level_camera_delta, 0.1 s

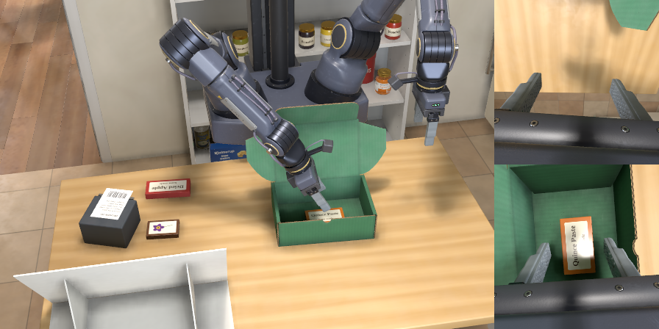R 136 1127 1266, 47 88 3, 7 -1 -100, 68. L 382 958 1311, 0 100 0, -6 0 100, 88. Base. Camera 1218, -3 62 78, 100 5 0

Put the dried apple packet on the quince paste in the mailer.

R463463502500500502503 L500500500500500500500 B500500500
